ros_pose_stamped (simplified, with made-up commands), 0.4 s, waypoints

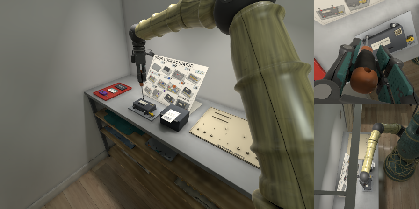R 884 -55 193, 0 -2 -100, -100 1 0, 30. Base. Camera 138 -16 490, 82 -14 -55, -17 -98 0
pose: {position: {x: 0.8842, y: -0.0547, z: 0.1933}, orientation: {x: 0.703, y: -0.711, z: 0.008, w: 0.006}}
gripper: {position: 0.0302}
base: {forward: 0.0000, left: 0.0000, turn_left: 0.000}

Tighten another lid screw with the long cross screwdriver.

pose: {position: {x: 0.8843, y: -0.0552, z: 0.1970}, orientation: {x: 0.743, y: -0.669, z: 0.002, w: 0.003}}
gripper: {position: 0.0003}
